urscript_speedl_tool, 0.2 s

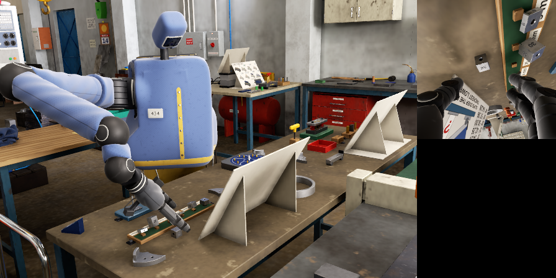R -125 527 1119, 45 75 49, -52 -23 82, 79, tips 0 -53 185, 15 49 185, -15 48 184. Base. Camera 1460, -1 25 97, 100 4 0

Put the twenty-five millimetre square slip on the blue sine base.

speedl(in_tool([0.013, -0.003, 0.014, 0.00, 0.00, 0.00]), a=5)
rq_move(154)
set_thumb([0.000, 0.031, -0.002])
set_index([0.000, -0.032, -0.006])
set_middle([0.000, -0.042, -0.006])
set_base([0.000, 0.000, 0.00])
